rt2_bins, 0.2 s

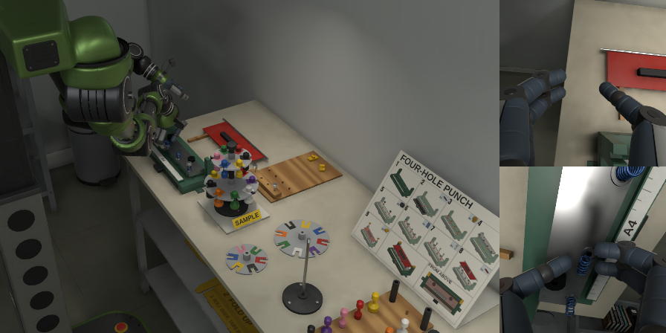R 466 304 858, -4 -2 -100, -92 -39 4, 24, tips 0 -21 129, 12 21 130, -12 20 130. L 605 471 946, 70 0 -71, 0 -100 0, 40, tips 0 29 146, 12 -28 146, -12 -28 147. Base. Camera -256 -1315 2038, 45 68 -58, 84 -53 2

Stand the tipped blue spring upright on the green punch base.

0 128 128 130 128 128 128 205 128 128 128 128 127 128 128 127 128 128 128 128 128 128 128 175 128 128 128 128 128 128 128 128 128 128 128 128
